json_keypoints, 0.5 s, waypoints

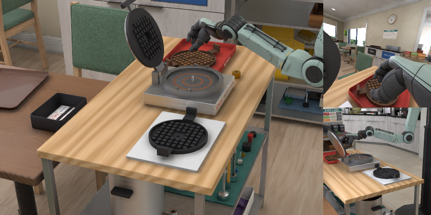R 710 -94 994, 60 9 -79, 56 -76 34, 30, tips 20 31 149, 30 81 150, 8 81 149, -13 49 80. Base. Camera -391 1532 1785, 54 -69 -48, -80 -60 -3
{"arm": {"points": [637.1, -104.8, 1088.7, 695.6, -74.8, 985.2, 723.7, -113.0, 1002.3], "thumb": [19.5, 31.5, 148.8], "index": [30.5, 81.2, 149.9], "middle": [8.2, 80.8, 149.5], "ring": [-13.5, 48.5, 79.7]}, "base": [0.0, 0.0, 0.000]}

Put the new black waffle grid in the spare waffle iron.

{"arm": {"points": [604.8, 37.5, 1095.4, 652.4, 54.0, 983.6, 692.8, 41.2, 1010.2], "thumb": [19.1, 31.6, 148.0], "index": [30.5, 81.4, 149.9], "middle": [8.2, 80.7, 149.5], "ring": [-13.5, 48.6, 79.3]}}
